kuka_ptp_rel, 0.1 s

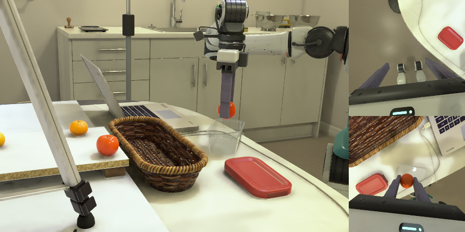R joints 6 84 16 118 94 -112 -70, 326 -439 853, 0 -1 -100, -99 -13 0, 44. L joints 127 7 -99 73 126 -97 65, 441 -1 998, 0 0 -100, 0 -100 0, 128. Torso joints 199. Camera 1368 -150 1135, -89 -37 -27, -39 92 3

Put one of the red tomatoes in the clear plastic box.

R: PTP_REL {A1 -5.06, A2 -0.82, A3 3.74, A4 0.21, A5 -0.83, A6 1.28, A7 -0.68}
R: GRIP(40.8)
L: PTP_REL {A1 0.24, A2 -0.08, A3 0.15, A4 -0.48, A5 0.17, A6 -0.43, A7 -0.21}
SET_torso({t1 -3.5})
